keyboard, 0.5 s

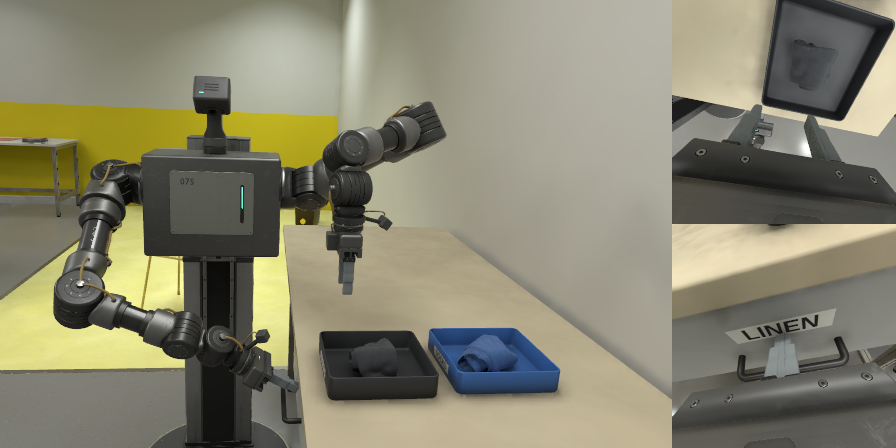R -71 660 1171, 86 50 11, 13 0 -99, 0. L 38 384 1125, 0 100 0, 12 0 -99, 60. Base. Camera 1385, 1 22 98, 100 -5 0

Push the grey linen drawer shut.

R> a62 r25 s10 k1 j6 z23 L> s1
